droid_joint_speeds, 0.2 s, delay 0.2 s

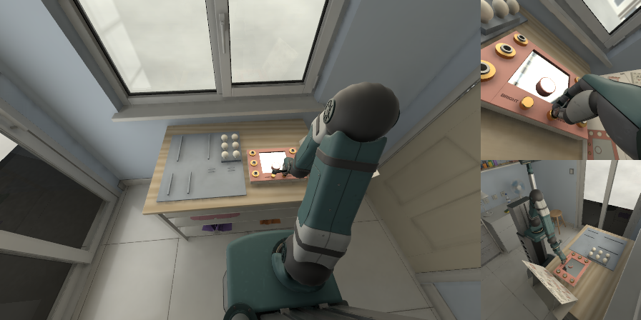R joints 17 24 141 -22 0, 459 -104 824, 1 0 -100, 96 -29 1, 0, tips 15 46 123, 21 54 125, 4 49 124. Torso joints 584. Base. Head -5 52. Camera 12 167 1529, 62 -6 -79, -9 -100 0

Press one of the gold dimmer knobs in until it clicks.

[-0.02, -0.30, 0.07, 0.22, 0.01, 1.00, -0.010, -0.036, 0.041, 0.005, 0.026, 0.024, -0.004, 0.018, 0.013, -0.001, 0.000, 0.000, 0.00, 0.00, 0.00]
